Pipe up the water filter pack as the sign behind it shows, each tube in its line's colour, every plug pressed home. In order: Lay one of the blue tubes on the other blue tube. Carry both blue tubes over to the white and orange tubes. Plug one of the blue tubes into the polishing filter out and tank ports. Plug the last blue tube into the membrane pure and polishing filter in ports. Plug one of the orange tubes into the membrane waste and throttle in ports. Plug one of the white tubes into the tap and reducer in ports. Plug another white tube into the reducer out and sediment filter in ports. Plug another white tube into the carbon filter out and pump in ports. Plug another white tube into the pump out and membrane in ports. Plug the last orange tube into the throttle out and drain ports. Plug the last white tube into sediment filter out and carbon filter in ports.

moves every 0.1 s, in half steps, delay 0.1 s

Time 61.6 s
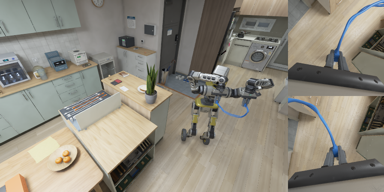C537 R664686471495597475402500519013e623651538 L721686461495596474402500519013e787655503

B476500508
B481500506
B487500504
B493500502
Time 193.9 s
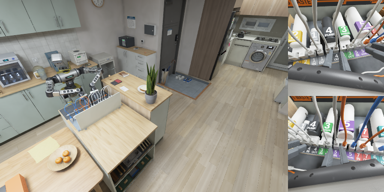C537 R318766565561571465462487408020e222712553 L340766589537572441409514460020e334708690

R468498496496480532500e493468496 L508496535532520497500e496452507
R465496490496480532500 L512496536532520497500
R464498487496480532504 L513500540532520497504
R462498487496482532500 L516498543532520497500
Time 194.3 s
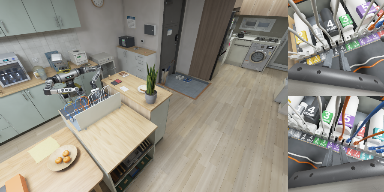C537 R311765564547583471481478404024e219706552 L342765597531583454405523478025e333699691

R461500484496482532500 L518500545532518497500
R459500482495480530500 L522500546532518497500
R458500479495480530500 L521500548531520499500
R457500481496480532500 L521500548532520497500
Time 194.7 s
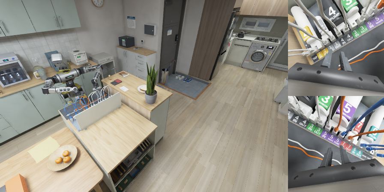C537 R302765560531591474500472404024e217702552 L347765607527592470404527498024e333697693

R457502481496480532500 L521502550532520497500
R455504481494480532500 L521504548532520497500
R455506481494482532500 L521504548532520497500
R459506484496482532500 L517506547532520497500
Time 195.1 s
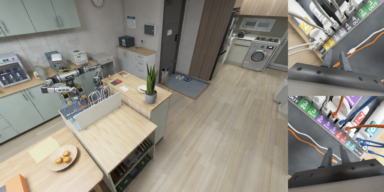C537 R292766556512596474521472406024e217700552 L351766618526596488406527519024e332695694

R460508486497480530500 L516508545532520497500
R462510489495480530500 L514510545532520497500e497490489
R462512489494482532500 L512510542532518497500
R467512492496482532500 L510512537532518495500
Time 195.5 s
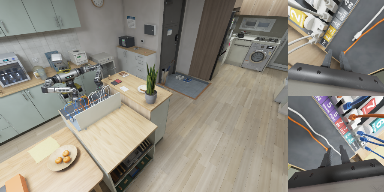C537 R283768554494596472541477412024e218700552 L354767627527596507411523539024e332694692

R468514496497480530500 L505514532532520497500
R471516501497480530500 L499516529530520497500
R474518504494480532500 L498516526530520497500
R482518508494482532500 L493518521532520497500
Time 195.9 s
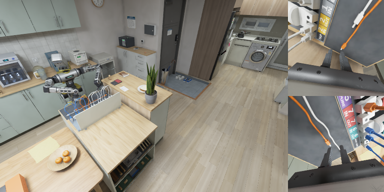C537 R277771554476591467558486420024e223701555 L355771634532591524418514556024e331694687

R483518512497482530500 L488520516532518497500
R484520515497480530500 L487520513532518497500e494516464
R485518513495482528500 L487518511530518497500e497524470
R492512508498490518500 L492512506517512498500e499518485
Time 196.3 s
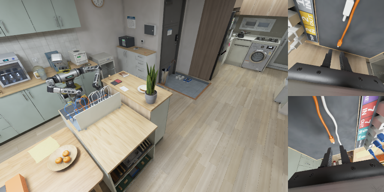C537 R273775556462583460570498429024e230703559 L352775637539583540427501569024e330697680

hold
hold
L498500500
R500504502500498500494 L498504500500500500496
R497526503 L498526501
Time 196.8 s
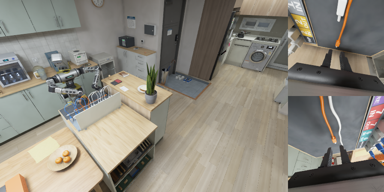C537 R273776557460582460571500430023e231704559 L352775637540582541429500570024e330698679

R497546505498500500500 L500548502
R498536501 L500538502
R500514500 L500514500
hold
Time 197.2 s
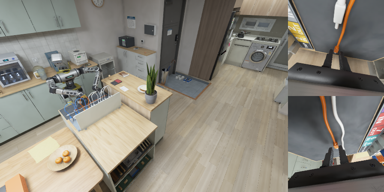C537 R273782557460582459572500430018e232708560 L351782638540582541429500570020e330702678

hold
hold
hold
R500510500 L500510500
R500520500 L500522500
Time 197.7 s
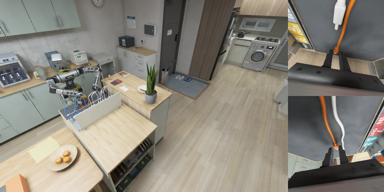C537 R273783557460582459572500430018e232708560 L351783638540582541429500570020e330702678

R500520500 L500520500
R500510500 L498510500
hold
hold
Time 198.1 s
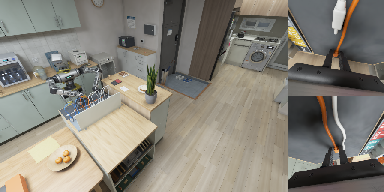C537 R273786557460582458572500430018e233710560 L351786638540582541429500570020e330704677

R500502500500500500482 L498502500500500500479
hold
hold
hold
R500498500500500498500 L500500498498498501500
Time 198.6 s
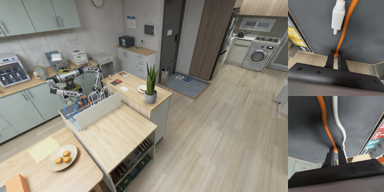C537 R273786557460582458572499430012e233710560 L351785638541582541429500570012e330704677

R499482498502504490500 L499482496489492502500
R499462496505512481500 L497462495479486501500
R497452495506516475500e455462473 L497452495473482500500
R497456495507518473500e453464474 L498456493471480501500
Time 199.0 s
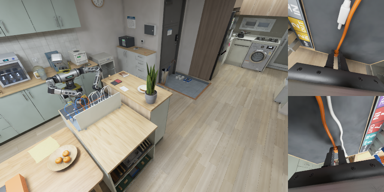C537 R272779557468587463566493425012e226704556 L351779637537587533423509563012e331700683

R499462496505518470500 L499462494470480503500
R499466494505518470500 L498466493469480501500
R500470492505518470500 L498470491469480501500
R500476490505518470500 L499476487469480501500
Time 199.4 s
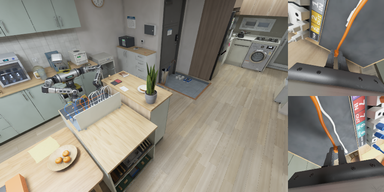C537 R272772555484594470552483417012e215700551 L350771635532593518414520547012e333697694

R502482490505518470500 L497482485469478501500
R503486488507516471500 L496486485469478501500
R503486486507516471500 L494486482469480501500
R501486486505518470500 L495486480469480501500
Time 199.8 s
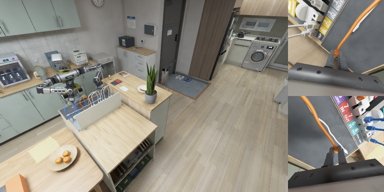C537 R273768553502597475536476410012e204699547 L349768632529596500408528527012e333697701

R503486486505518470500 L492486475469480501500
R504488484506518468500 L490488475469480501500
R504490484506518468500 L488490472468480503500e500502518
R504490484505518470500 L489490469468480503500e499500512
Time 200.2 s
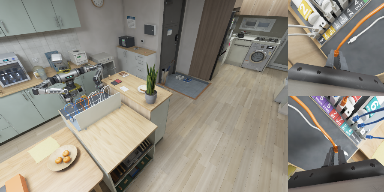C537 R273765550521595477518473405012e193701545 L347765626530594482405531505012e333698706

R504490483507518471500 L486490466469480501500
R504490483507518471500 L484490463469478501500
R504490483505516470500 L483490461469478501500
R507490481505516470500 L481492458469480501500
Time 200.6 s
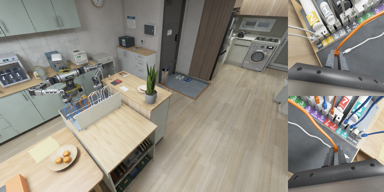C537 R274763546539589477499476403012e183704545 L344763618533588466406529483012e333699707

R507492481505518470500 L480492456469480501500
R505494481505518470500 L476492455468480503500
R505494481506518468500 L475494451468480503500
R505494479506518468500 L471496448469480501500
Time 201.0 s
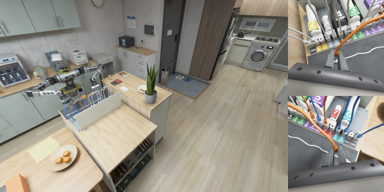C537 R275761542555580474481482404012e175708545 L339761608538579452409521463012e334702703

R505496479505518470500 L469496443469478501500e501518453
R505496479505518470500 L465496440469478501500e499520444
R506498477505518470500 L462496435469480501500e497528437
R506498477505516470500 L459496430469480501500e494534433
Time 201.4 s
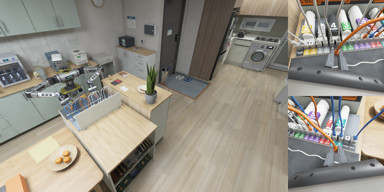C537 R277760537567567468465491407012e169712546 L331760595546567441417510446012e334707692

R506498477506514475500 L455500423473482502500e485534416
R506500477505510481500 L450500416479486501500e477528406
R506500477501506488500e498500500 L445500415487492501500e465518405
R505504481e502498499 L443504414e459512408
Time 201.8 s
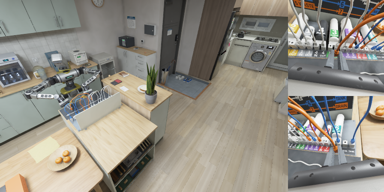C537 R278761532574557465457500410012e166715547 L320760577552558437423500437012e329713672

R505502481 L443504414
R504508483 L441506414
R505508481 L441508414
R507510481 L443510414
